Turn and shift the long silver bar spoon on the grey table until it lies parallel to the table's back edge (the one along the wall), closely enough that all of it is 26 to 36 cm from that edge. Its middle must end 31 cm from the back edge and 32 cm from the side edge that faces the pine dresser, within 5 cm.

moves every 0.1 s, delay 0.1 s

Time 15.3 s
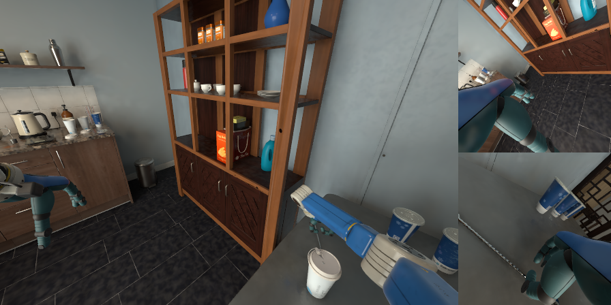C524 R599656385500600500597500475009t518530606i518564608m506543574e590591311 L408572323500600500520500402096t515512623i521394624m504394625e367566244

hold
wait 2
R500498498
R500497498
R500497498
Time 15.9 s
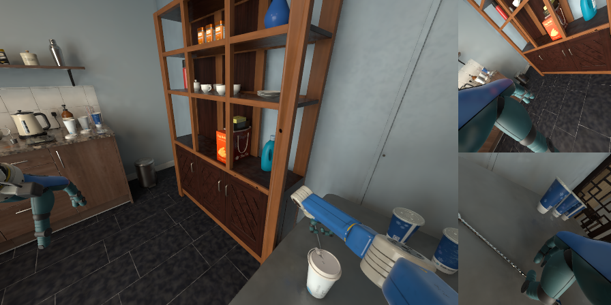C524 R599657386500600500597500475009t518530606i518564608m506543574e589592311 L408572323500600500520500402096t515512623i521394624m504394625e367566244

hold
R500498499
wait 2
R500503499
R500509499
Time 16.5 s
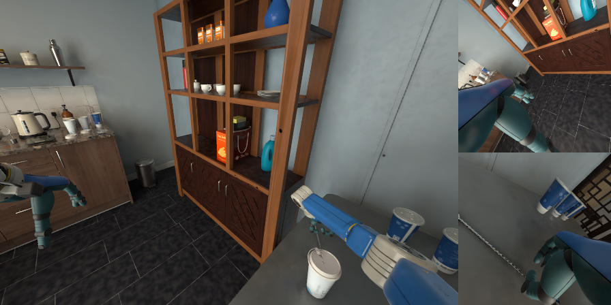C524 R599656386500600500597500475009t518530606i518564608m506543574e590592311 L408572323500600500520500402096t515512623i521394624m504394625e367566244

R500515499
R500517499500501500500
R500516499
R499513499
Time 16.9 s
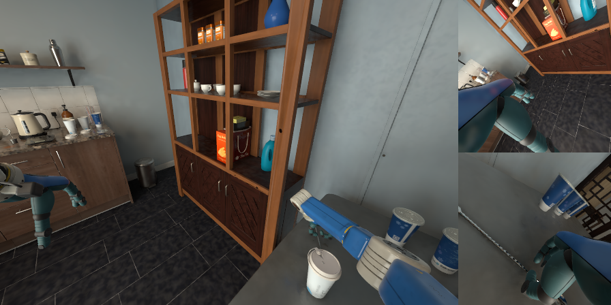C524 R599661386500600500597500475009t518530606i518564608m506543574e587593311 L408572323500600500520500402096t515512623i521394624m504394625e367566244

R500509499
R500505499
R500505499
hold
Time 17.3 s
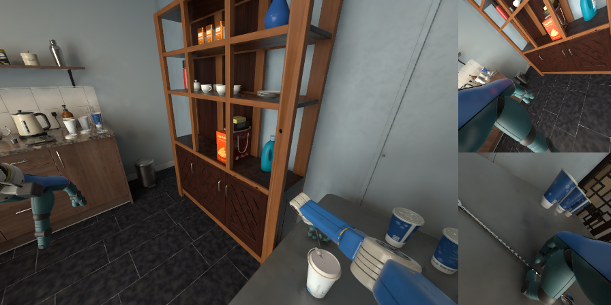C524 R599665386500600500597500474009t518530606i518564607m506543574e585595312 L408572323500600500520500402096t515512623i521394624m504394625e367566244

hold
R500503499t500505501i500496502
R500501499i500496501
hold
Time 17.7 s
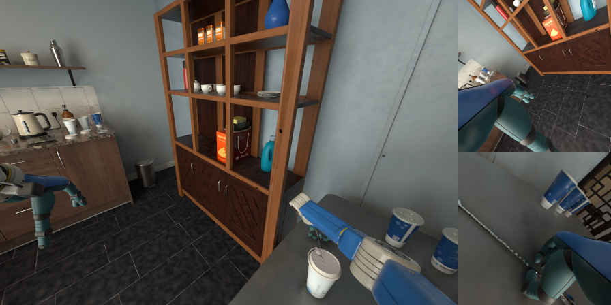C524 R600665386501600501597500474006t518532606i518563607m506543574e585595312 L408572323500600500520500402096t515512623i521394624m504394625e367566244

Ri501495500
R500501499t500501500
R500501499t500501500i501496501
Rt500502500i500496501
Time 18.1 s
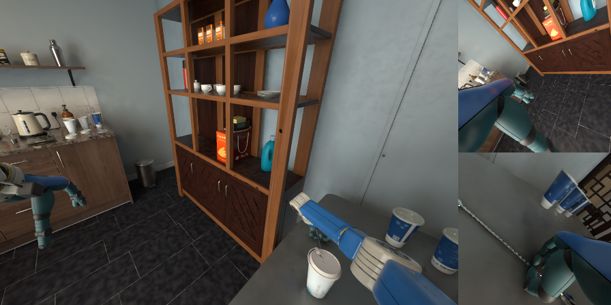C524 R599665386500600500597500475000t518535606i519558607m506543574e585595312 L408572323500600500520500402096t515512623i521394624m504394625e367566244

Rt500503500i500496501
Rt500503500i500495500
Rt500503500
Rt500499500i500499500
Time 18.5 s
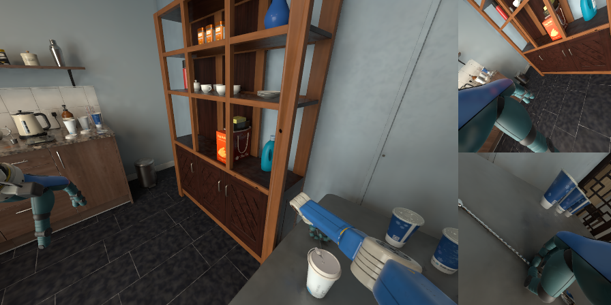C524 R599665386500600500597500474000t518537607i519553608m506543574e585595312 L408572323500600500520500402096t515512623i521394624m504394625e367566244

Rt500501498i500498499m500500499
Rt500502498m500500497
hold
R499498499i500497499m500500497
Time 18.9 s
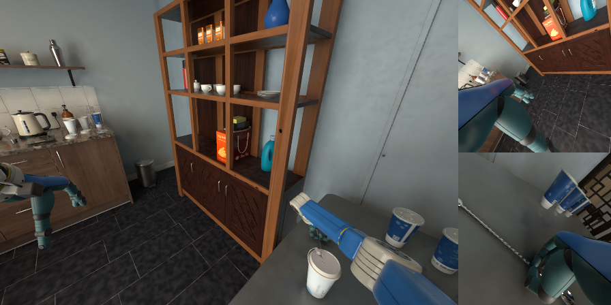C524 R599665386500600500597500474000t518537606i519553607m506543572e585595312 L408572323500600500520500402096t515512623i521394624m504394625e367566244

R499495499m500500497
R500492499m500500497e503494502
R500490499t501503499m500500497
R501488499m500500497
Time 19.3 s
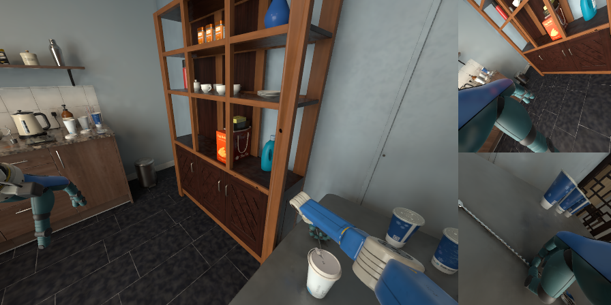C524 R599663386500600500597500475000t518538606i519552608m506544569e586594311 L408572323500600500520500402096t515512623i521394624m504394625e367566244

R500488498m500500497
R500491499t500503499i501497498
hold
R500498499m500501499
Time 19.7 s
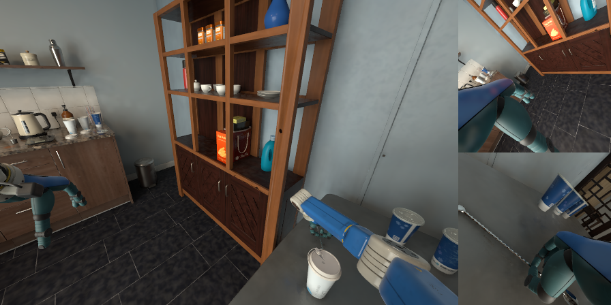C524 R599660386500600500597500475000t518538606i519552608m506544566e588592311 L408572323500600500520500402096t515512623i521394624m504394625e367566244

hold
hold
R505498496500496500500
R511498494500492500500
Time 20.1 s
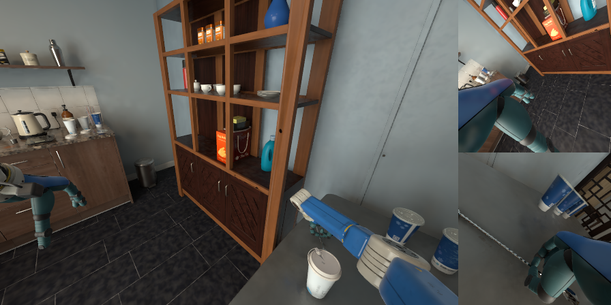C524 R599660386500600500597500475000t518538606i520552608m506545565e588592311 L408572323500600500520500402096t515512623i521394624m504394625e367566244

R518499490500489500500
R522499487500487500500
R528498482500485500500
R533498480500484500500
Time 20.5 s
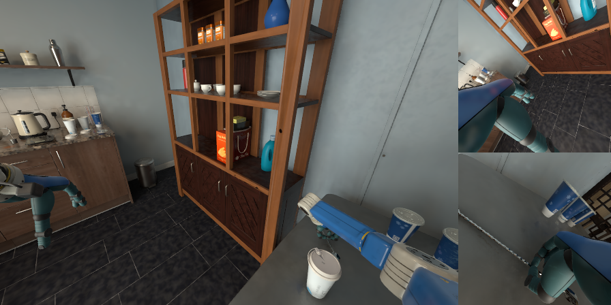C524 R606660382500600500600500490000t518538606i520552608m506545565e597592306 L408572323500600500520500402096t515512623i521394624m504394625e367566244

R538499478500483500500
R539499478500482500500
R539498477500481501500
R539498477500481501500
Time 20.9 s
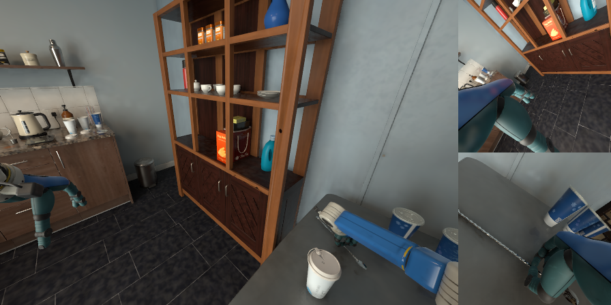C524 R620660374501600500599499514000t518538606i520552608m506545565e612589293 L408572323500600500520500402096t515512623i521394624m504394625e366566244

R539498477500482500500e529475467
R539498477500482500500
R540498477500483500500
R540498477500483500500
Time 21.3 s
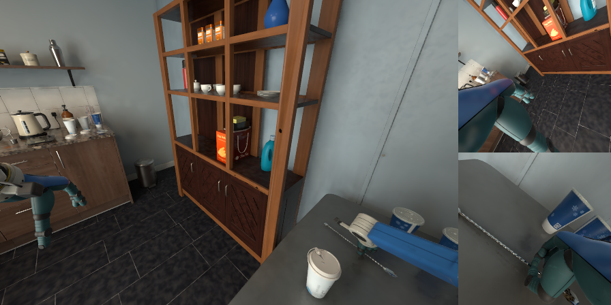C524 R636660366500600499593500538000t518538606i520552608m506545565e623580281 L408572323500600500520500402096t515512623i521394624m504394625e366566244

R539497477501485500500
R538497477501486500500
R536498478500489500500
R532499482500492500500
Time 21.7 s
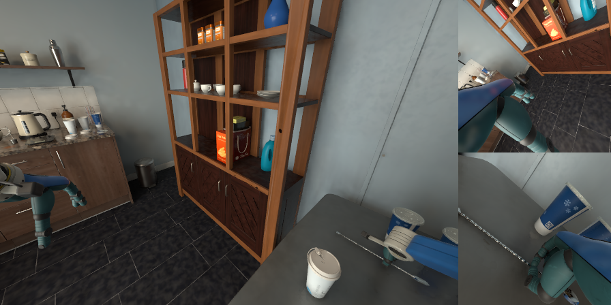C524 R651660357500600500583500556000t518538606i520552608m506545565e629571271 L408572323500600500520500402096t515512623i521394624m504394625e366566244

R523504487500495500500
R515509491
R507510495
R503508497
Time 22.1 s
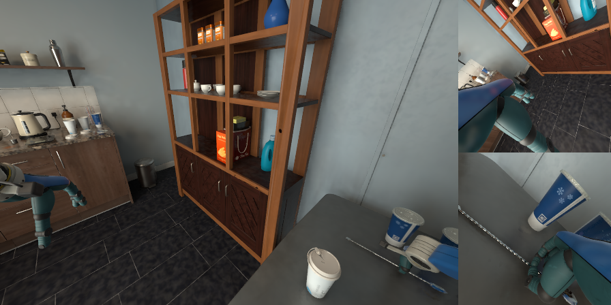C524 R659662353500600500579500561000t518538606i520552608m506545565e631569267 L408572323500600500520500402096t515512623i521394624m504394625e366566244

R499504498
hold
R499498499
hold
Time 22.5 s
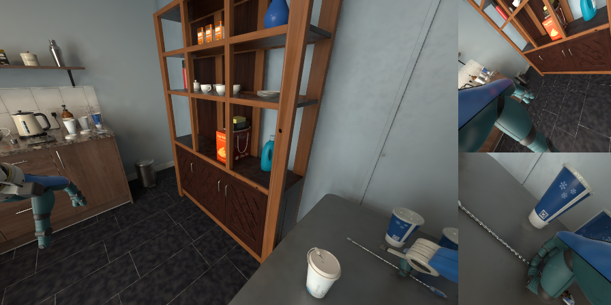C524 R660664352500600500579500561000t518538606i520553608m506545565e631571267 L408572323500600500520500402096t515512623i521394624m504394625e366566244

hold
hold
hold
hold
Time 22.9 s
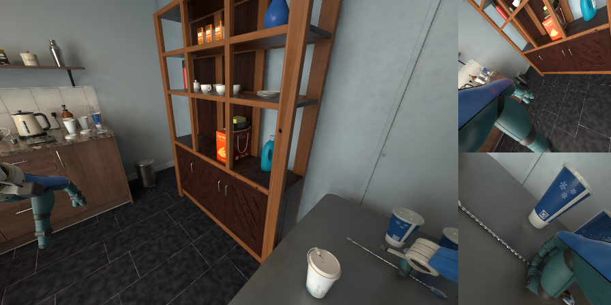C524 R660664353500600500579500561000t518538606i520553608m506545565e631571267 L408572323500600500520500402096t515512623i521394624m504394625e366566244

Rt501502500
R500497499t500501500i500499499
Rt500499500i500501500
R499497499t500497500i500504500
R499496499t500494501i500506500
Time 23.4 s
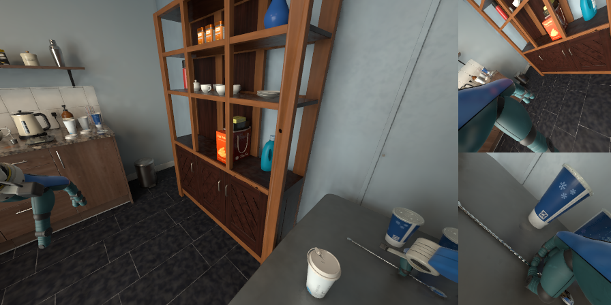C524 R660664353500600500579500561000t518538606i519553608m506545565e631570267 L408572323500600500520500402096t515512623i521394624m504394625e366566244

R499495499t499483500i498518500m500499504
R500492499t498484501i497519500m500500506
R499489499t499490499m500500506
R499483499t499494500m500500505
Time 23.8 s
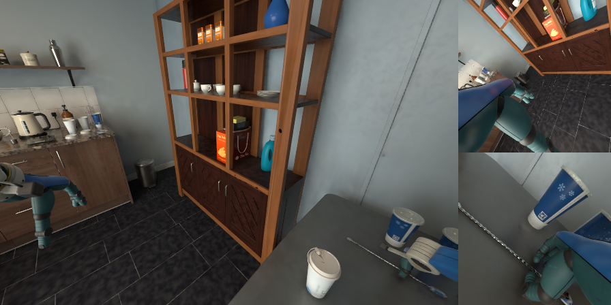C524 R660663352500600500579500561016t517524607i518568608m506544568e631569267 L408572323500600500520500402096t515512623i521394624m504394625e366566244

R498476498m500499504
R496468496
R491464491
R484464485
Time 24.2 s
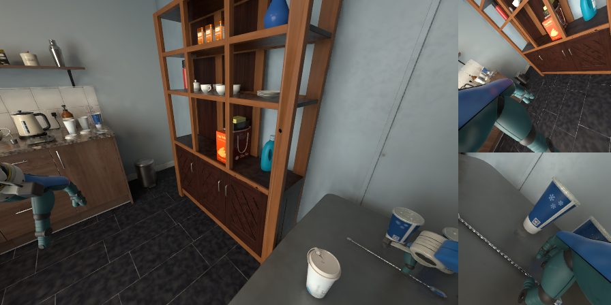C524 R659655352500600500579500561025t516519607i517575608m506543574e632562266 L408572323500600500520500402096t515512623i521394624m504394625e366566244

R478467480
R476472478
R478478479
R482484484
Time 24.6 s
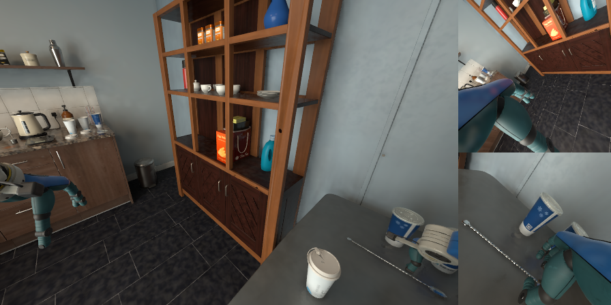C524 R652643346501600500579499561025t516518607i517575608m506543574e631544264 L408572323500600500520500402096t515512623i521394624m504394625e366566244

R487488488
R492493492
hold
hold
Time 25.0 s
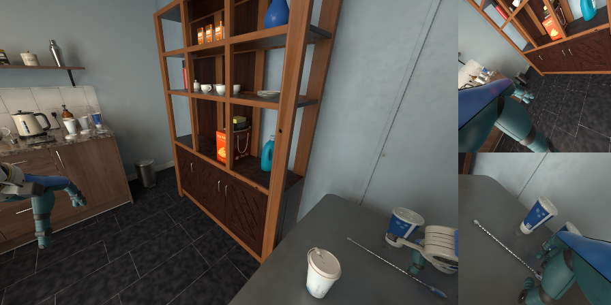C524 R647638341501600500579499561025t516518607i517575608m506543574e627533264 L408572323500600500520500402096t515512623i521394624m504394625e366566244

hold
hold
hold
hold
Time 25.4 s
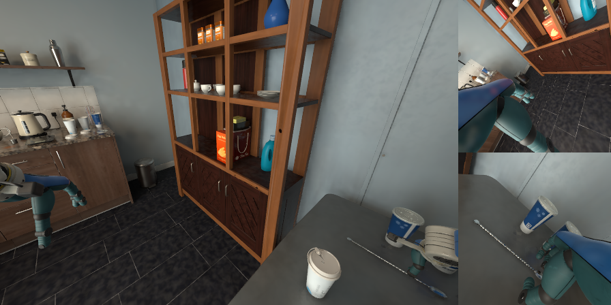C524 R647638341500600500579500561025t516518607i517575608m506543574e627533264 L408572323500600500520500402096t515512623i521394624m504394625e366566244

R500498499
hold
hold
hold
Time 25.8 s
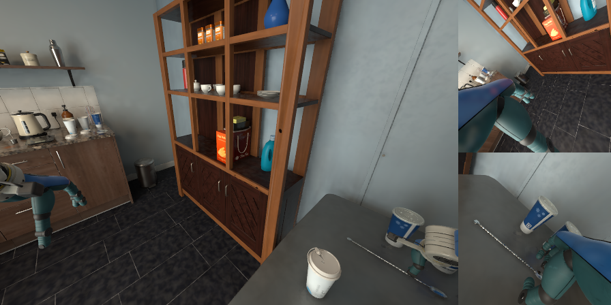C524 R647638341500600500579500561025t516518607i517575608m506543574e627533264 L408572323500600500520500402096t515512623i521394624m504394625e366566244

hold
hold
hold
hold
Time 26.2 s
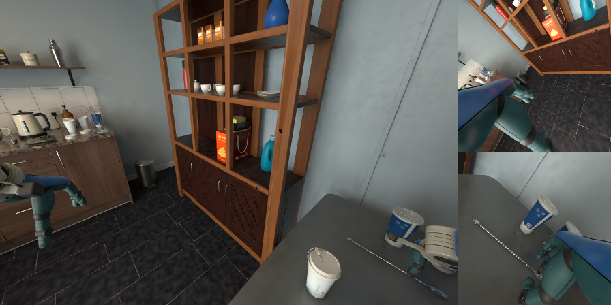C524 R647638341500600500579500561025t516518607i517575608m506543574e627533264 L408572323500600500520500402096t515512623i521394624m504394625e366566244

done
